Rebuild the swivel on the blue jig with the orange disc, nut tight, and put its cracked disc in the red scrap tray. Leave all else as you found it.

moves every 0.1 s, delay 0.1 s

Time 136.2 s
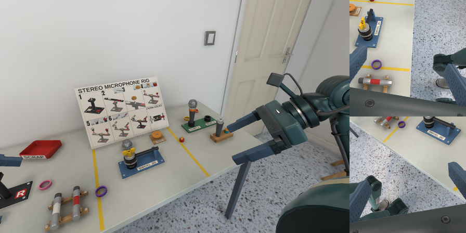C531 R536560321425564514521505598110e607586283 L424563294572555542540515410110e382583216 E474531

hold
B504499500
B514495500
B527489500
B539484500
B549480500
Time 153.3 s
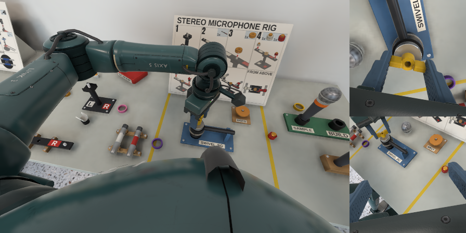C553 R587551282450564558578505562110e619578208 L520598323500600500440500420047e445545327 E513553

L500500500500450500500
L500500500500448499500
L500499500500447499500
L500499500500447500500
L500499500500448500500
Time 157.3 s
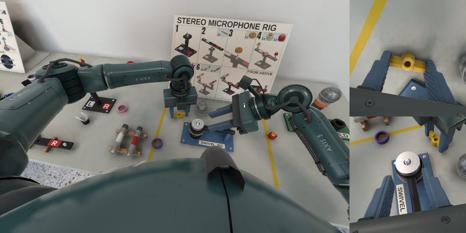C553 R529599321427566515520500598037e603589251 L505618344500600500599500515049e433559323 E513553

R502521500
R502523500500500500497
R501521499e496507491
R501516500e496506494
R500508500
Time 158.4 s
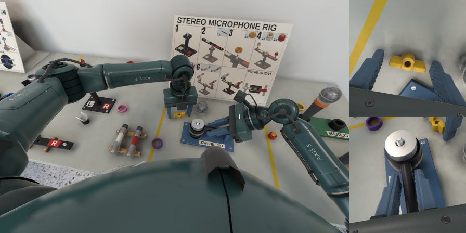C553 R530610320427566514519500598016e602592247 L505618344500600500599500515066e433559323 E513553

hold
hold
hold
hold
R500494500 L500491500
R500487500 L500480500500501500500
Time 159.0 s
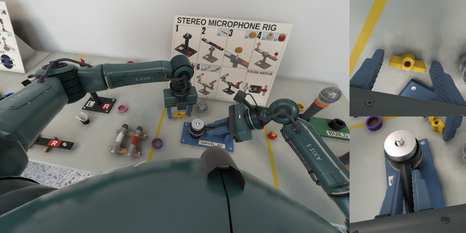C553 R530609320427566514519500598014e602592247 L505617344500600500599500515066e433558323 E513553

R500479500 L501469499502503499500
R500475499 L503465497505506498500
R501474498 L504471495508510496500
R503475497 L505480494509513495500
R508480492 L506486494510514495500
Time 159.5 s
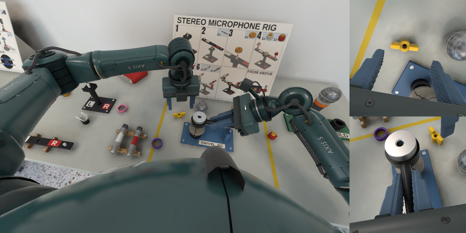C553 R531597320427566515520500598014e604589250 L507602342506599510600494500066e430552324 E513553

R514487486 L507489493511514495500
R517494483 L507491493511514495500
R518499482 L507493493510514495500
R518502482 L507494493510514495500
R519502482e511496475 L506495492510514495503
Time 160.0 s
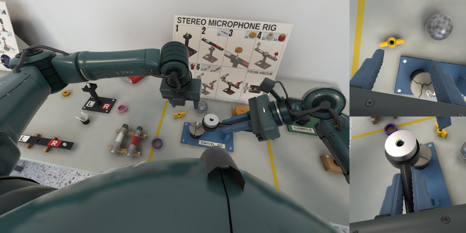C553 R540594311427566515520500598014e612586241 L510597338520594526595488472066e425551323 E513553

R519501481e511495475 L507495492510514495500
R518501481 L507495492510514495500
R518501482 L508496491510514494500
R518501482 L508497491511514494500
R518502482 L507497491511514495500
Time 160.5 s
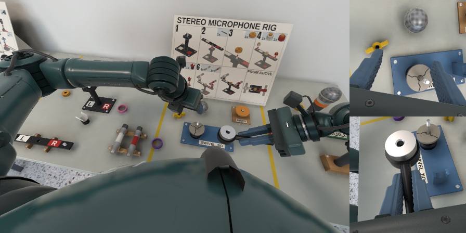C553 R550594301427566515520500598014e618581227 L514595333537585537583487446069e419552321 E513553

R516502484 L507497490510514495500e490499496
R513501487 L508498490510514495500
R510500491 L508498490510514495500
R505500495 L507499490510513495500
L507498490511513494500
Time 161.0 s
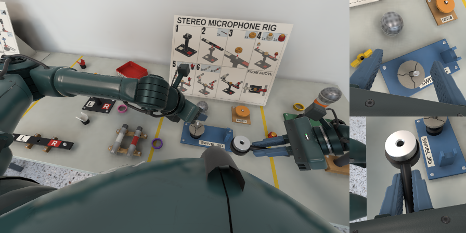C553 R556595295427566515520500598014e621577218 L518594328555574540566492425069e414554319 E513553

L507499489510513495500
L506500490509512496500
L505500493506509496500
L503500495504506497500
hold
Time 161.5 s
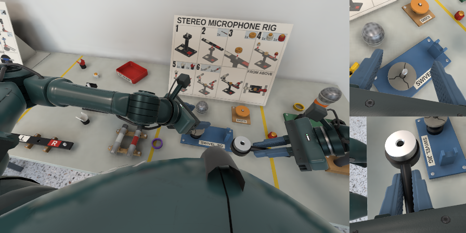C553 R556595295427566515519500598014e621577218 L521593324567563538550500413069e410556316 E513553

L501500499501501500500
hold
hold
L500509501
L500519501
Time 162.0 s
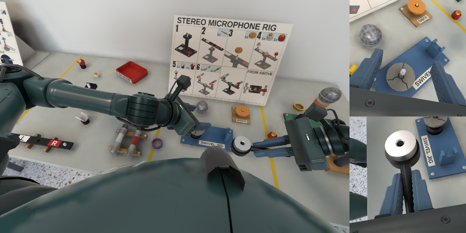C553 R556595295427566515519500598014e621577218 L521595324568563538549500413069e410557315 E513553

L500527500e500512495
L500530500500500500497
L500527500
L500520500e498519490
L500511500e498516491
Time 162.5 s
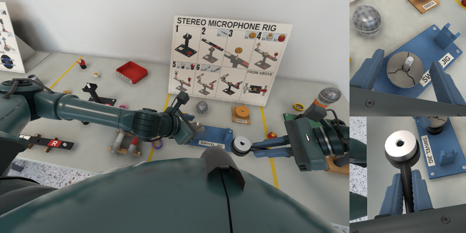C553 R556595295427566515519500598014e621577218 L521608324568563538549500413066e410566312 E513553

hold
hold
L500499500500500500460
L500500500500500500460
L499500500500500500460
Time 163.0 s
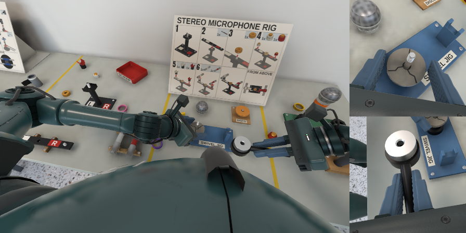C553 R556595295427566515519500598014e621577218 L521609324568563538549500413053e410567311 E513553

L500500500500500500460
L500500500500500500490
L500500500500500500490
L500500500500500500490
hold
L500500500
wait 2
L500491500
L500479500
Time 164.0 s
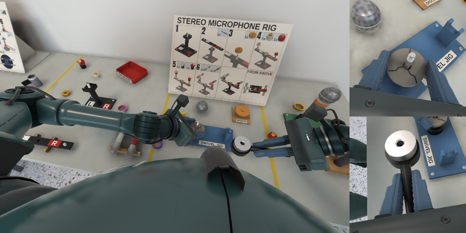C553 R556595295427566515519500598014e621577218 L521609324568563538549500413052e410567311 E513553

L499466501
L497460504e498476510
L487468516499497501500e489473505
L476482530498494502500e480476497
L469495539497493502500e476480491
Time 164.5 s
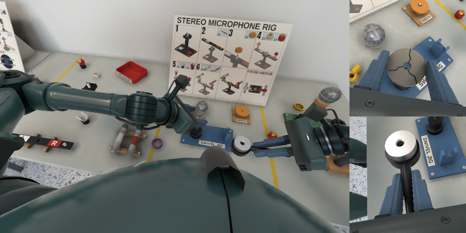C553 R556595295427566515519500598014e621577218 L518593328566564540551500414052e405556313 E513553

L467503541497492503500e478484490
L466506541497491503500e481487490
L466506541497491503500e484488491
L465507541497492503500
L466506541498492503500
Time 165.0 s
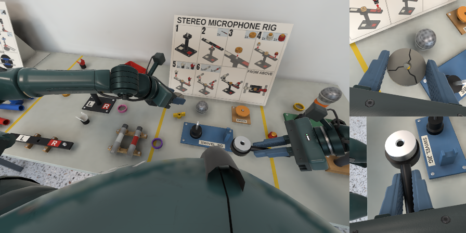C553 R556595295427566515519500598014e621577218 L500594350557569545564498423052e396548308 E513553

L466506541498492503500
L466505541497492503500
L465506541497492503500
L466506540497492503500
L466506540498492503500e503494504
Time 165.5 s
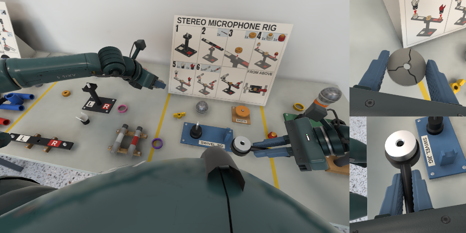C553 R556595295427566515519500598014e621577218 L482597372546574548574498433052e394546307 E513553

L466505541498491503500
L466505541497491503500
L466506540497492503500
L466506540498492503500
L466505539498492503500
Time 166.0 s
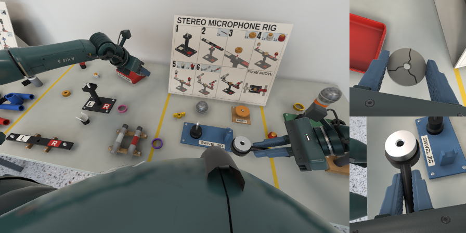C553 R556595295427566515519500598014e621577218 L463600394535579550584498445052e398545310 E513553

L470504536497493503500
L473504532498493503500
L478504526499494502500
L482503520499496502500
L490502511
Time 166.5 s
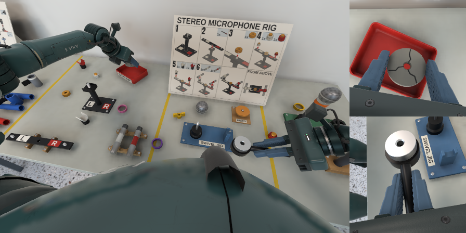C553 R556595295427566515519500598014e621577218 L449602411525582551590500456052e406546316 E513553

L497500503500499500500
hold
hold
L502509500
L503517500
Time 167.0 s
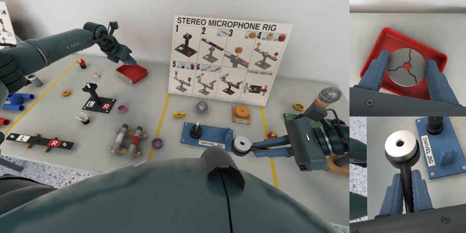C553 R556595295427566515519500598014e621577218 L448603413524583551590500457052e407547317 E513553

L502522500
L501522501
L500521500
L500517500
L500510499
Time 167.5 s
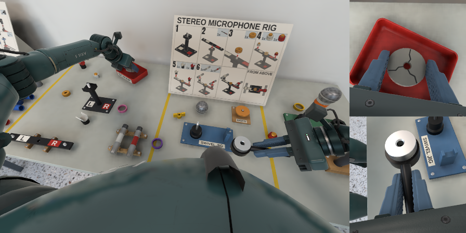C553 R556595295427566515519500598014e621577218 L448614413524583551590500457052e410552317 E513553

hold
hold
hold
L500500500500500500514
hold
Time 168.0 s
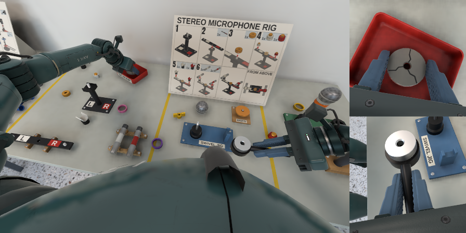C553 R556595295427566515519500598014e621577218 L449616413524583551590500457056e410552317 E513553

hold
hold
L500494500
L500484500
L502471498
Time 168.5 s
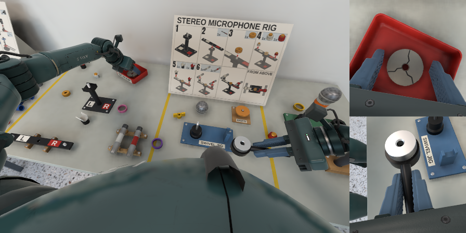C553 R556595295427566515519500598014e621577218 L449613413524583551590500457066e409551317 E513553

L507460494500501500500
L517463485501503499500
L530477473502505498500e484486493
L539491465502506498500
L542496463502507497500
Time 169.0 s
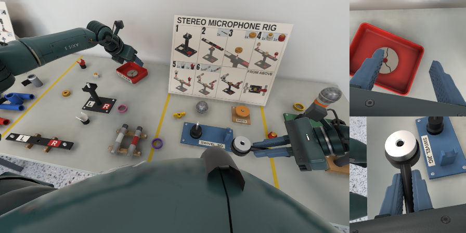C553 R556595295427566515519500598014e621577218 L460598403529581551587500451066e402543314 E513553

L542498462502507497500
L542498462502507497500
L543498462502507498500
L543499462502507498500
L544499464503507497500
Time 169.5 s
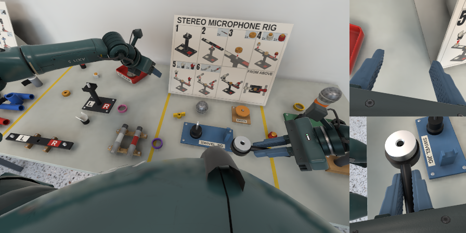C553 R556595295427566515519500598014e621577218 L483597382539577550580498441066e400545313 E513553

L545499466503507497500e511504507
L547500468502508497503
L549501471502508498500
L550502474502507498500
L552502476503507497500
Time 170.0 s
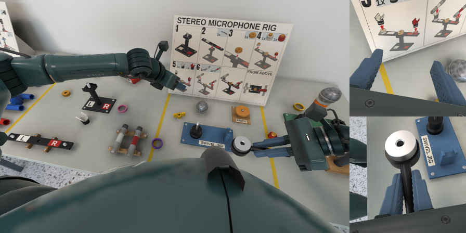C553 R556595295427566515519500598014e621577218 L508598366549573548572498430069e410549318 E513553

L552504479503507497500e534511513
L553505482503507497500e537511512
L554505484502507497500e540512510
L554505485502507498500e543512508
L554505486503506498500e544510506
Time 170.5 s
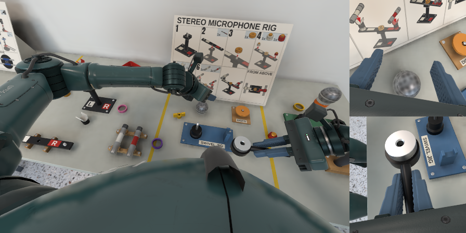C553 R556595295427566515519500598014e621577218 L534600357557569545563498422069e426555323 E513553

L554506486503506497500e545510503
L553505486502507497500
L551505487502507498500
L543504489503506498500
L532503492502504498500
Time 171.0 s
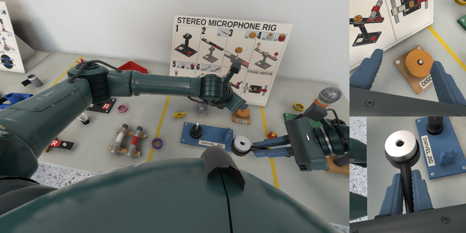C553 R556595295427566515519500598014e621577218 L562603349565564541553500415069e450560324 E513553

L518502495501502499500
L507501498
hold
hold
L500506500
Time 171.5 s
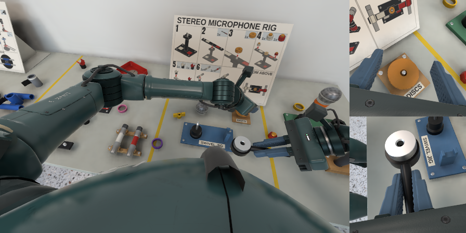C553 R556595295427566515519500598014e621577218 L569604348567563540551500414069e458561322 E513553

L501513501
L501519501e502508496
L501521500500500500497e502507496
L500519500
L500514500
